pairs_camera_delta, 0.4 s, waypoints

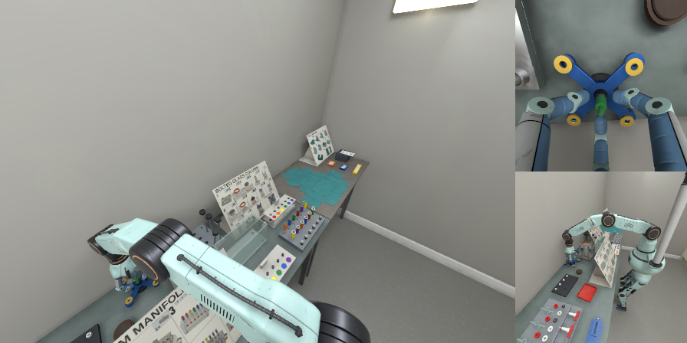R -496 439 701, 0 85 53, -97 13 -21, 36, tips 0 -26 147, 22 13 146, -22 13 146. Base. Camera 804, 0 -85 -53

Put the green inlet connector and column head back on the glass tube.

position x=+0 y=+2 z=+1 grip=-8 thumb thumb_x=+0 thumb_y=+5 thumb_z=+0 index index_x=-4 index_y=-2 index_z=+0 middle middle_x=+3 middle_y=-2 middle_z=+0 | base forward=+0 left=+0 turn_left=+0.0
